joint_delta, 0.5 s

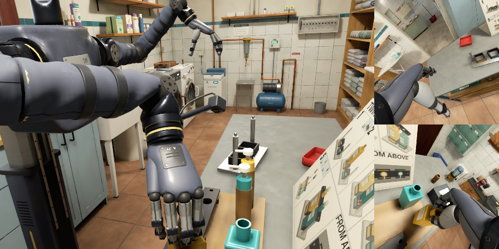R joints 101 63 -111 122 58 -99 124, 471 -351 137, 0 0 -100, 43 -90 0, 17, tips 15 30 125, 21 62 126, 4 63 126, -13 61 122, -27 62 109. L joints 1 84 38 115 86 -93 21, 417 446 346, 0 0 -100, -100 0 0, 96, tips 15 12 123, 21 -106 124, 4 -106 125, -13 -107 122, -28 -104 102. Torso joints 732. Base. Camera 543 -687 425, -18 93 -32, 98 17 -5

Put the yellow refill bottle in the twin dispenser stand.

R524506523506527473479484t501507497i500498498m501496498r500497500l500497500 B500500500
